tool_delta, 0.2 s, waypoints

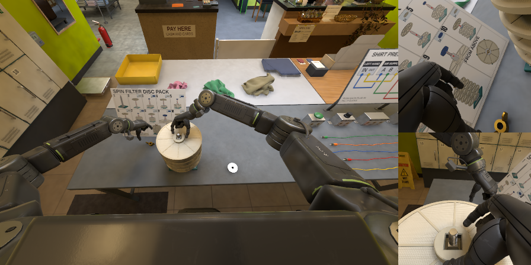R -88 500 330, -19 82 -54, -94 0 33, 37, tips 12 5 105, 12 71 105, 5 38 53, -8 36 47, -18 35 43. L -294 613 405, 1 100 -1, -56 -1 -83, 51, tips 13 4 104, 12 -83 105, 5 -37 62, -8 -34 55, -18 -33 50. Base. Head -1 56. Camera 742, 0 83 56, 100 0 0

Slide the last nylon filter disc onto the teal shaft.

R487470461500497500514t500491500i500512500m500498506r500498504l500498503 L500500500500500500501m500500499r500500500l500500500 B500500500 E500500
